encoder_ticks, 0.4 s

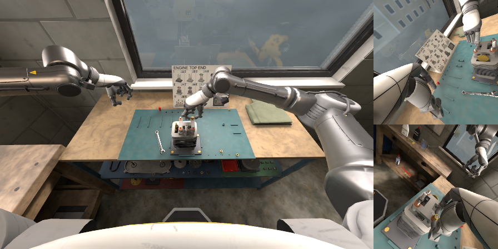R joints 64 47 -60 113 95 -61 -26, 556 -29 207, 0 2 -100, -14 99 2, 8, tips 17 33 122, 18 69 123, 7 47 72, -11 43 65. L joints 84 89 -88 129 77 -40 31, 581 287 296, 0 0 -100, -81 58 0, 13, tips 16 -30 123, 18 -72 124, 7 -47 80, -11 -44 71. Torso joints 825. Base. Head 0 50. Camera 133 1 669, 64 0 -77, 0 -100 0
2782,2584,1368,3336,3127,1348,1753,8,17,33,122,18,69,123,7,47,72,-11,43,65,2998,3065,1051,3519,2923,1591,2399,13,16,-30,123,18,-72,124,7,-47,80,-11,-44,71,825,0,0,2048,2047,2617

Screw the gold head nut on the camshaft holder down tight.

2830,2499,1391,3175,3329,1138,1353,8,16,33,122,18,68,124,7,47,79,-11,43,70,2999,3066,1051,3522,2922,1590,2401,13,16,-30,123,18,-72,124,7,-47,80,-11,-44,71,825,0,0,2048,2047,2617
